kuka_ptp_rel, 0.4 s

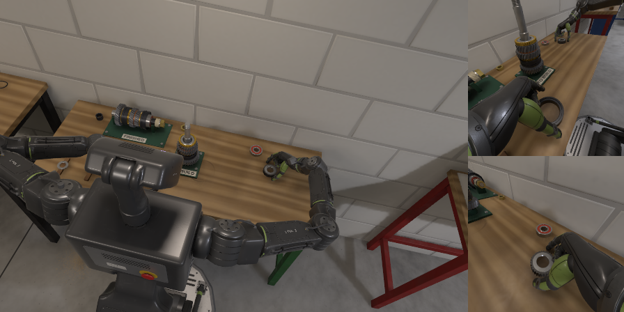R joints 55 62 -64 70 123 -55 -27, 522 -339 797, -19 48 -86, 92 40 2, 48, tips 15 4 124, 15 90 126, 7 44 74, -10 40 66, -22 39 59. L joints 70 73 -92 131 86 -32 25, 321 122 836, -30 -42 -86, -80 60 -1, 65, tips 15 8 124, 15 -100 126, 6 -44 74, -10 -40 66, -22 -39 60. Torso joints 342. Base. Camera -280 -214 1895, 60 3 -80, 20 -97 12

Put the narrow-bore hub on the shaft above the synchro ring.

R: PTP_REL {A1 -0.06, A2 -0.03, A3 -0.02, A4 0.05, A5 -0.02, A6 0.10, A7 0.02}
R: GRIP(42.6)
R: SET_thumb({thumb_x 0.0, thumb_y 4.5, thumb_z 0.0})
R: SET_index({index_x 0.0, index_y -4.2, index_z 0.0})
L: GRIP(64.7)
